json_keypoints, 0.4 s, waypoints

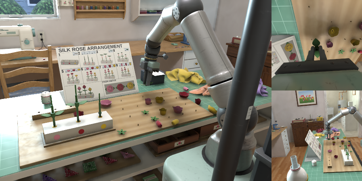R 595 4 106, -1 14 -99, -100 -8 0, 15. Camera -359 564 526, 82 -43 -39, -45 -89 3
{"arm": {"points": [595.8, -12.6, 224.5, 612.5, 5.0, 105.7, 577.2, 2.3, 105.6]}}

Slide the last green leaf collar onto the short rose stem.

{"arm": {"points": [529.3, 108.3, 265.6, 545.4, 125.9, 146.8, 512.7, 124.2, 146.6]}}
